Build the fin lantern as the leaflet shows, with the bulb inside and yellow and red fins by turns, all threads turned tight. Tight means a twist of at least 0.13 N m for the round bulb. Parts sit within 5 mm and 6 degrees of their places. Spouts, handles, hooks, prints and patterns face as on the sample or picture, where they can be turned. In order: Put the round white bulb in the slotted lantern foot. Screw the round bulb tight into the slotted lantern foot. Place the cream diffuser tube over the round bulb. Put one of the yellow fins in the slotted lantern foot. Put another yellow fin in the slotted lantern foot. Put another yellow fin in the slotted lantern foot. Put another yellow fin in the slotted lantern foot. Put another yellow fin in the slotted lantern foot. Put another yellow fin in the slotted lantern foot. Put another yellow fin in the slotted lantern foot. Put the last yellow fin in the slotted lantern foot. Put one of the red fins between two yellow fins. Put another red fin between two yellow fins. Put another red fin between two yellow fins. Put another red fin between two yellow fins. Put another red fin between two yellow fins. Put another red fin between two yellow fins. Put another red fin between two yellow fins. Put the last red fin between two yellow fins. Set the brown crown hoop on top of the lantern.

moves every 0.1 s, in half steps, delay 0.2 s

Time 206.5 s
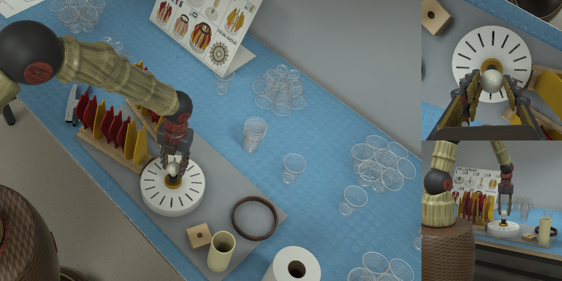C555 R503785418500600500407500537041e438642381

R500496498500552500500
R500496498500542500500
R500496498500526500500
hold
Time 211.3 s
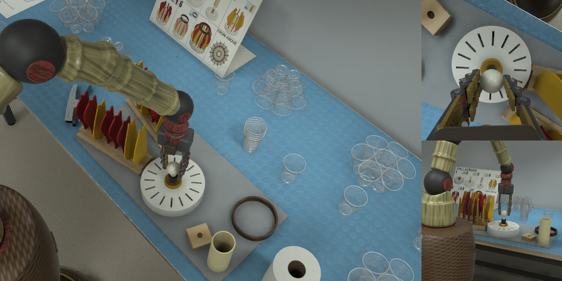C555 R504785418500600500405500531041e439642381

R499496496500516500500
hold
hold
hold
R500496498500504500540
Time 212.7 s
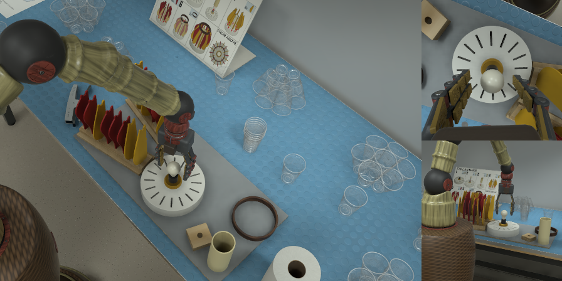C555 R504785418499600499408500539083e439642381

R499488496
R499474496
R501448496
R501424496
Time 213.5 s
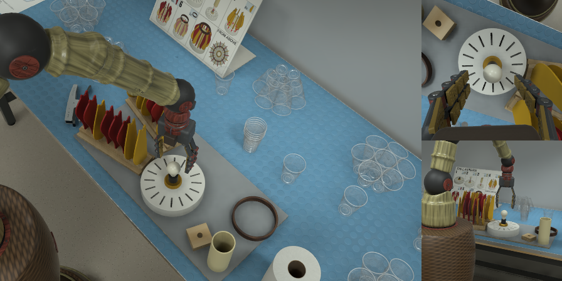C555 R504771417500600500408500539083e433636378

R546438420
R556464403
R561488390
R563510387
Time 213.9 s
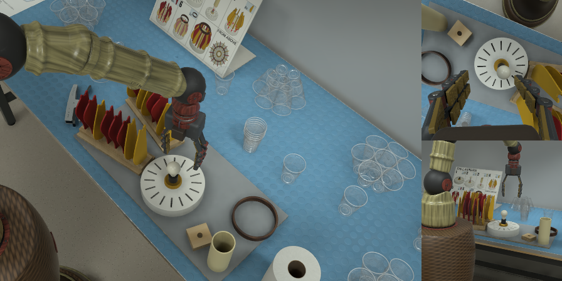C555 R510753406500600500408500538083e429630370

R561526388
R559538390
R556548393
R555556397500498498500
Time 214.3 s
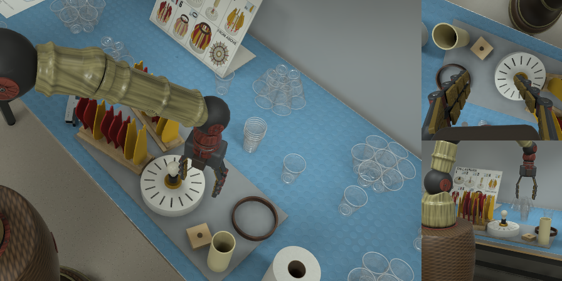C555 R523754385500600500408499538083e436632362

R549558407
R542556423
R529546444498500498500
R516536470
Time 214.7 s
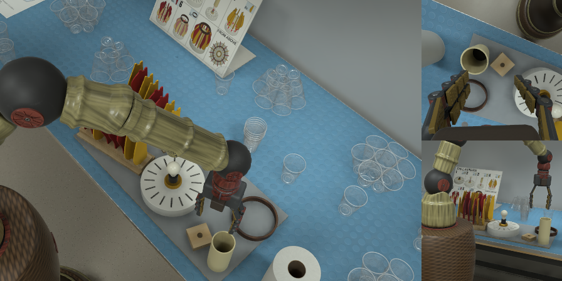C555 R534765364499600501407499538083e447639355

R506522488
hold
hold
hold
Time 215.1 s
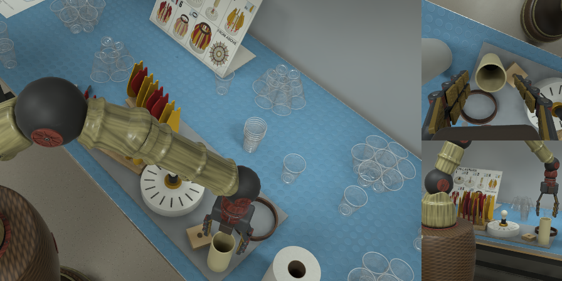C555 R539773356499600500407499538083e453645352

hold
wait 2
R497498503
R495498505
hold
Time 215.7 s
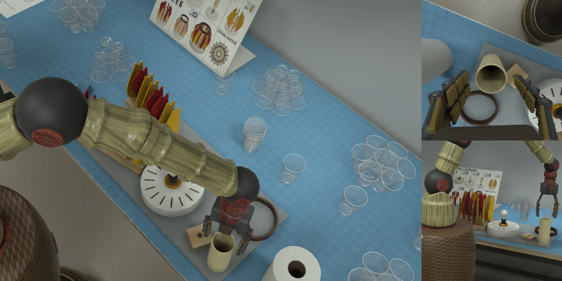C555 R539773356500600500407500538083e453645352

hold
hold
R500508500
R502520502
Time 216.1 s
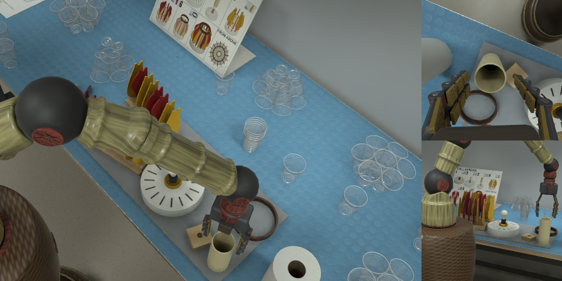C555 R539773357500600500407500538083e453645352

R502534502
R500538502
R496536501
R496524501
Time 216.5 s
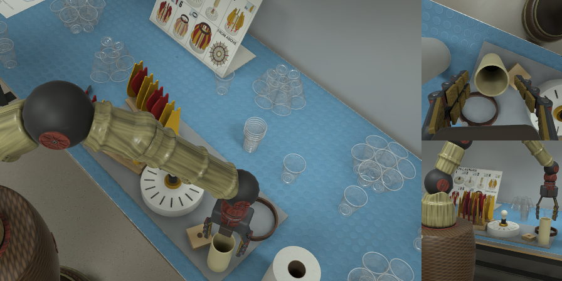C555 R540780357499600500407500538083e456648353

R496510501
hold
hold
hold
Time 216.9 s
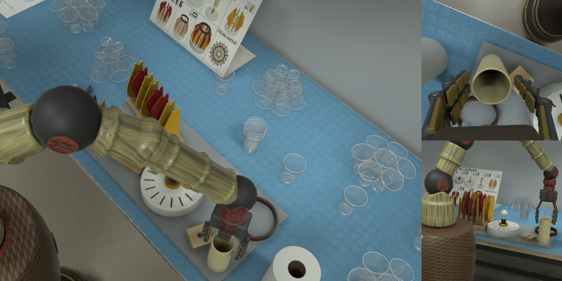C555 R540784357500600500407500538083e457650353

R498496500500500500478
hold
hold
hold
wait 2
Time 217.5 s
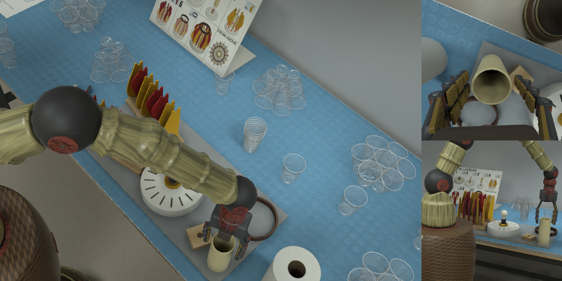C555 R540784357500600500407500538082e457650353

hold
hold
R498486500
R498470500
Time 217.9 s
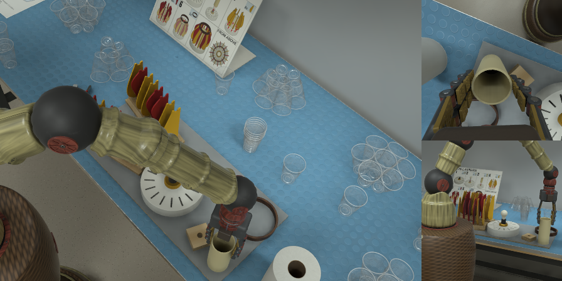C555 R540784357500600500407500538063e457650353

R498444502
R495420503
R492396510
R486380518
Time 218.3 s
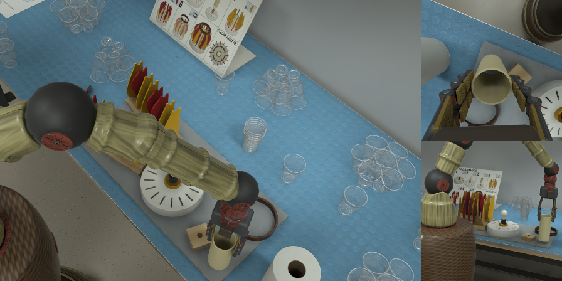C555 R540777357500600500407500538063e455647352

R480372531
R473374543
R463384562
R450400579
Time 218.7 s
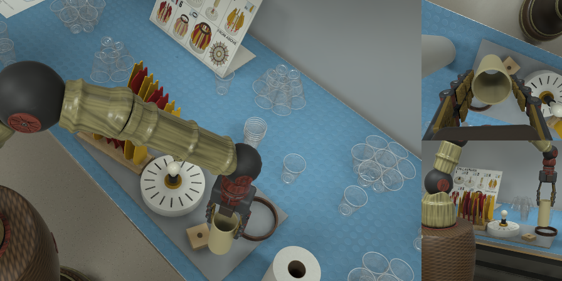C555 R536751362500600500407500538063e442635354

R439422596
R431448606
R429474612
R427496615
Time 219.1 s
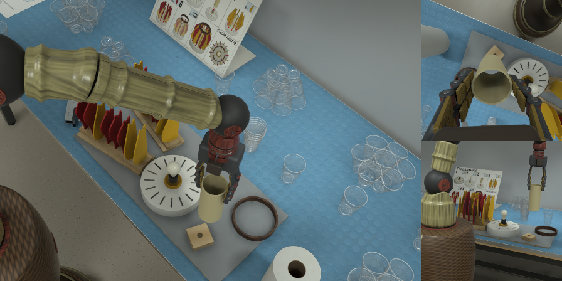C555 R527736377500600500407500538063e433629358

R427514613
R427528611
R434536599
R443538585
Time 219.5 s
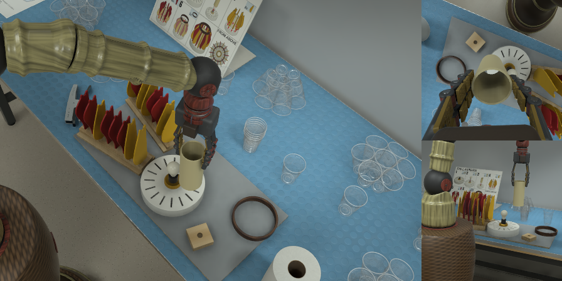C555 R513736400500600499407501538063e424626364

R458536561
R472530539
R486518520
Re510498510
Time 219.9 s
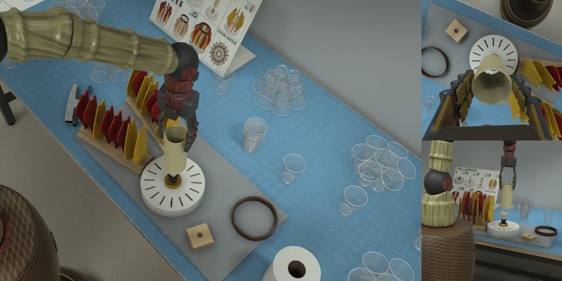C555 R503744416500600499407500538063e422627371

R498500498
hold
hold
R498496498
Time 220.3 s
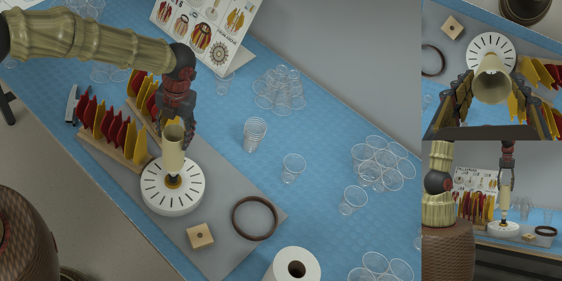C555 R502746417500600500407500538063e422627372

hold
R499496494
hold
hold
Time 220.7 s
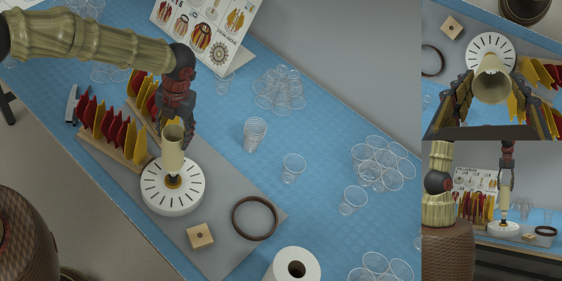C555 R502746418500600500407500538063e422627372

hold
R502510500
R504528501
R504550499
R502562498
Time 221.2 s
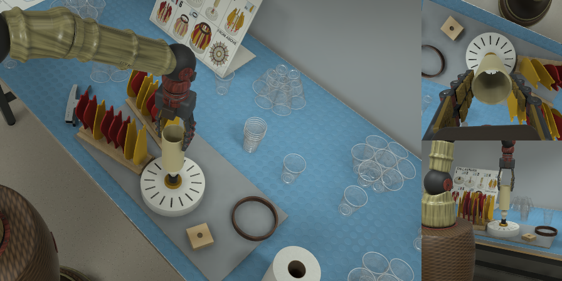C555 R502747417500600500407500538063e424628373

R499568494
R497566497
R497556497
R498546498
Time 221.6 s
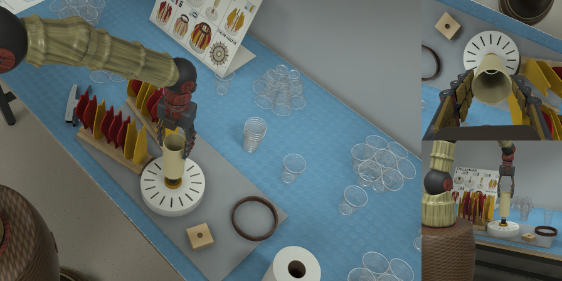C555 R503760418499600500407499538063e429632376

R499532496
R499520496
R499514496
R497514497
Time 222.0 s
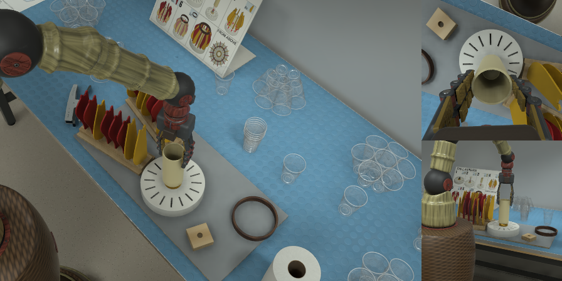C555 R503770418499600500407500538063e432635378

R497514497
R500512498
R500508498
hold
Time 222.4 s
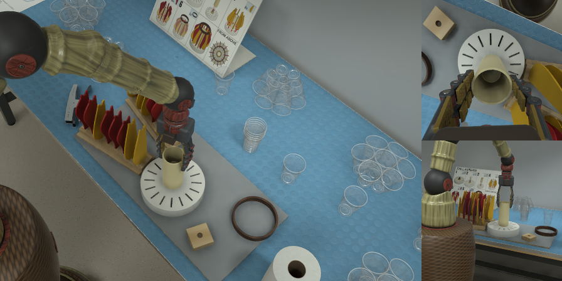C555 R503773417500600500407500538063e434636378

R497500497
hold
hold
R500496498
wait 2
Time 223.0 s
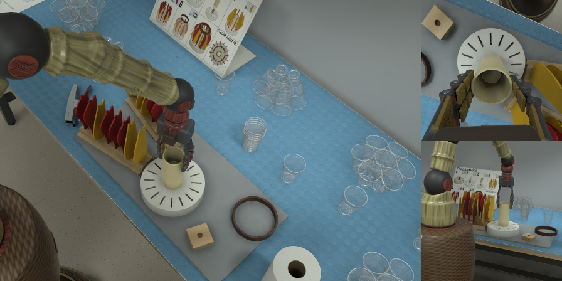C555 R503773418500600500407500538063e434637378

hold
R499498496500500500514
hold
hold
hold
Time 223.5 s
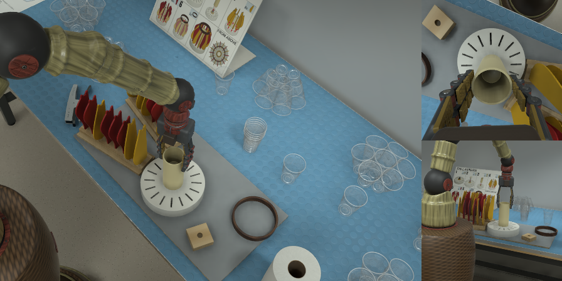C555 R503773418500600500407500538063e434637379

hold
hold
hold
R498488498
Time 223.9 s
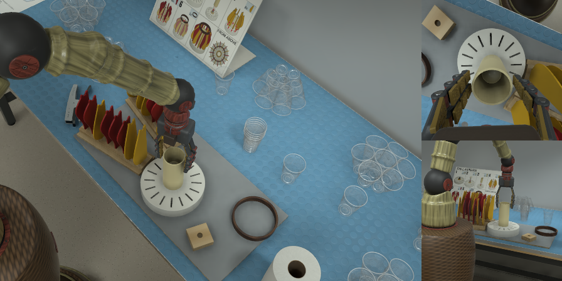C555 R503774418499600500407500538077e434637379

R497476497
R497458497
R499444496
R500446498
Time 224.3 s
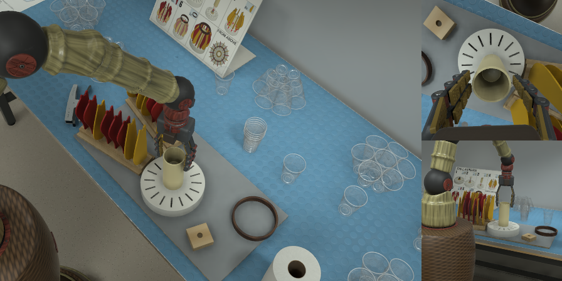C555 R503771418500600500407500538077e433636378

R500456498
R500476498500500500500
R500488498
hold
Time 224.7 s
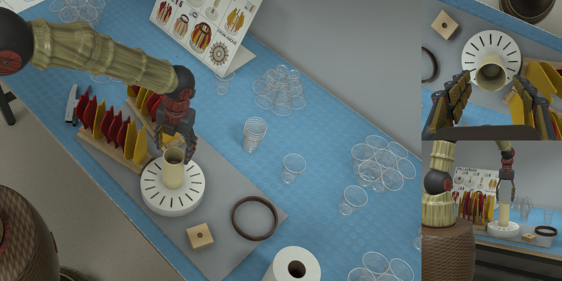C555 R503761418500600500407500538077e429632376

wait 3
R499498496
R501498496
hold
R499496496
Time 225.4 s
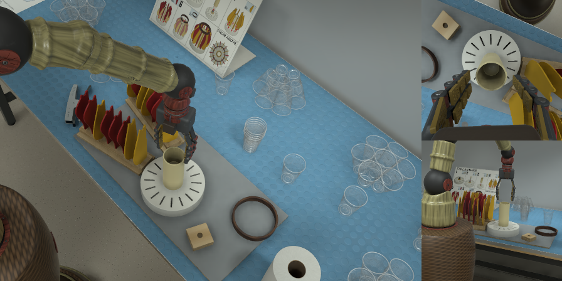C555 R503761418500600500407500538077e429632376

hold
hold
R496480499500500500460
R491464504500502500460
R470454521500506500460
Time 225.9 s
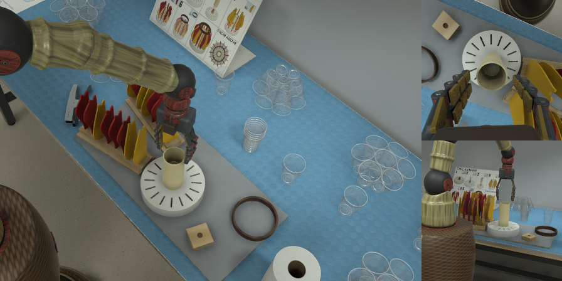C555 R503761417500600500407500538077e429632376

R444456541500512500500
R417464562500516500500
R404474573500520500460
R407488568500518500460
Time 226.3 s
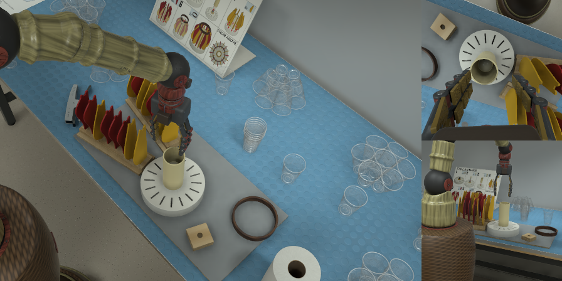C555 R496753423500600500410500543067e420627376

R422500556500516502460
R451512536502510502500
R475522516502506502500
R492516502
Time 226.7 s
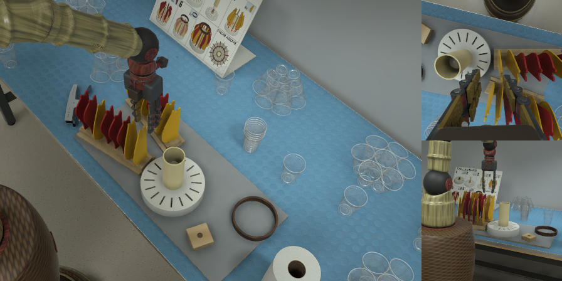C555 R480751436501600499415501552037e414626378

hold
hold
hold
hold
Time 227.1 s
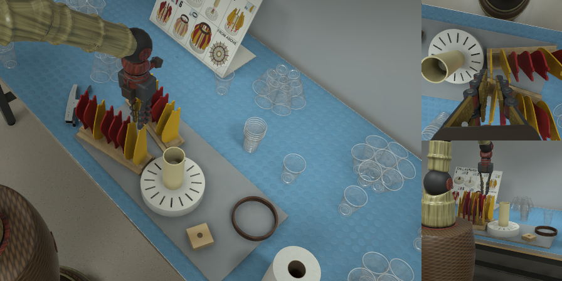C555 R477755438500600500416500555015e414627379

R500512500
R502526502
R504538501
R504536501
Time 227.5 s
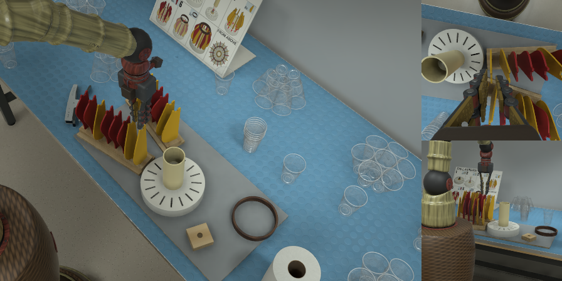C555 R477755438500600500416500555015e414627380

R500532498
R497526497
R497524497
R497522497
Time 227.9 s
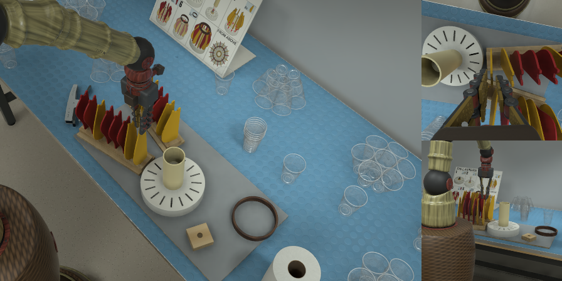C555 R478763439500600500416500555015e417630383

R499512496
hold
R500496498
hold
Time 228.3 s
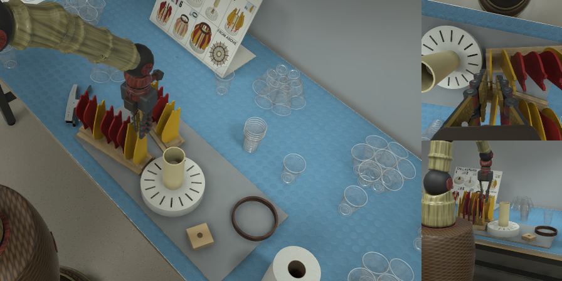C555 R478768439500600500416500555015e419631384

hold
R500496498500500500486
hold
hold
hold
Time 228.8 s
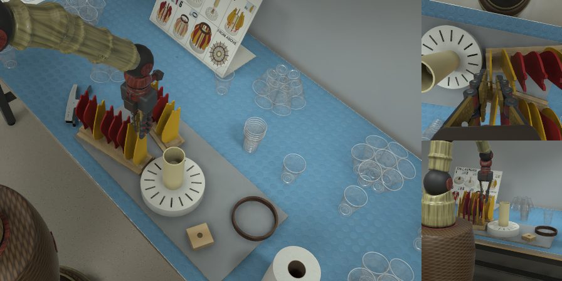C555 R478768439500600500416500555015e419632385

hold
hold
hold
hold
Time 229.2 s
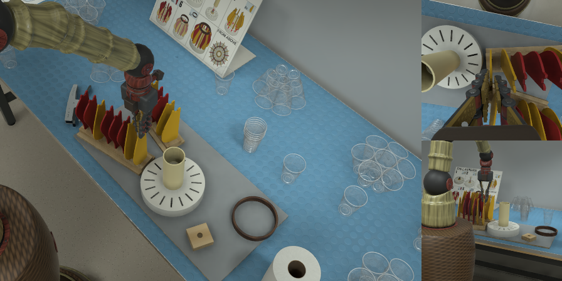C555 R478768439500600500416500555004e419632385

hold
hold
hold
hold
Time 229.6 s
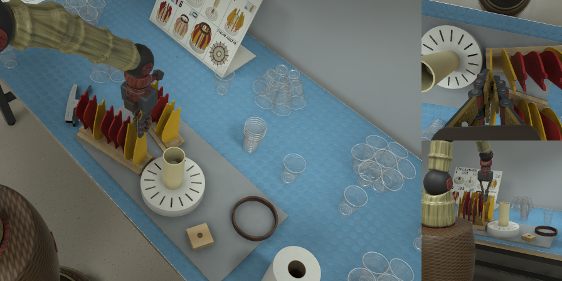C555 R478768439500600500416500555004e419632385

R499488496
R499472496
R500448498
R500422498
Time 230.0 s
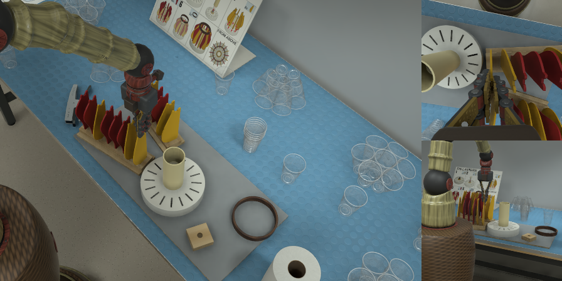C555 R478767439500600500416500555003e418631384

R500398498
R500376498
R500368498
R502362498
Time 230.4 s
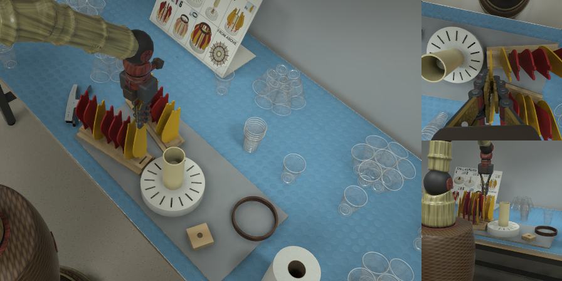C555 R478754439500600500416500555003e414627380

R504364499498496500500
R508366498498488500500
R518384496500464502500
R533416491500432502500
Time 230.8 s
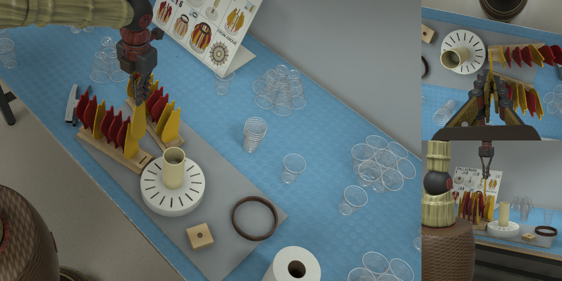C555 R478724439500600500415501553003e405620371

R544454486500406502500
R550480487500394500500
R550492487500392500500
R548494487500394500500
